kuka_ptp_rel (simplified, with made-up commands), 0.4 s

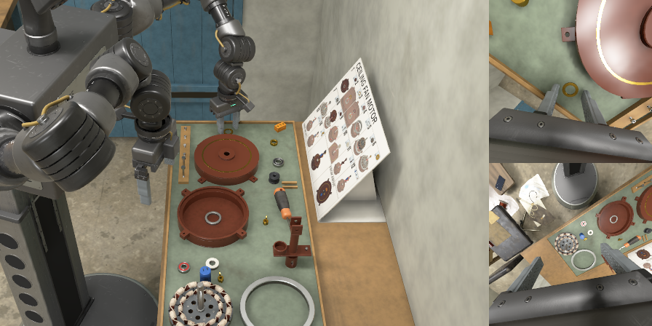R joints 129 25 -89 132 -77 37 -158, 360 -141 405, 0 0 -100, 0 100 0, 110. L joints 85 77 -124 119 -56 -18 86, 309 483 31, 0 0 -100, -65 -76 0, 43. Torso joints 810. Base. Camera 761 -950 1294, -19 70 -69, 95 30 4

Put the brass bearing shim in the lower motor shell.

R: PTP_REL {A1 -0.02, A2 -0.04, A3 -0.04, A4 -0.09, A5 -0.02, A6 -0.02, A7 -0.07}
L: PTP_REL {A1 -0.92, A2 -0.57, A3 -0.18, A4 -0.59, A5 1.08, A6 -0.29, A7 -0.23}
